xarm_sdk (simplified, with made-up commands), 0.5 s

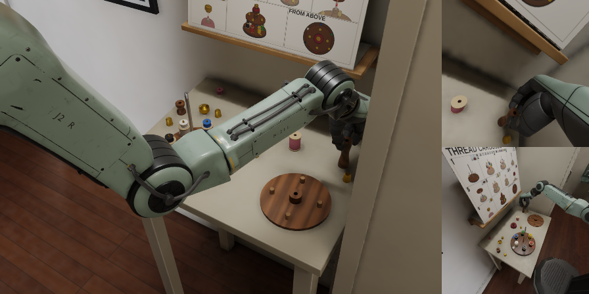R 698 -70 84, 0 0 -100, 100 0 0, 15, tips 20 39 148, 31 73 150, 7 73 149, -14 50 71. Camera 41 -454 800, 44 56 -70, 73 -67 -8
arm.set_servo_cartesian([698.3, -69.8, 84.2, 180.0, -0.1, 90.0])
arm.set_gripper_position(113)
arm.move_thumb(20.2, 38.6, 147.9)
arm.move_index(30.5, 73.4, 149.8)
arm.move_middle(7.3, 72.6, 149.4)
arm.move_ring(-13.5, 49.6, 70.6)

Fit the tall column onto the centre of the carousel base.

arm.set_servo_cartesian([642.7, -54.1, 110.9, 179.4, -0.4, 90.0])
arm.set_gripper_position(3)
arm.move_thumb(20.2, 55.6, 142.9)
arm.move_index(28.9, 63.6, 146.8)
arm.move_middle(7.3, 63.6, 146.3)
arm.move_ring(-13.5, 50.6, 67.6)
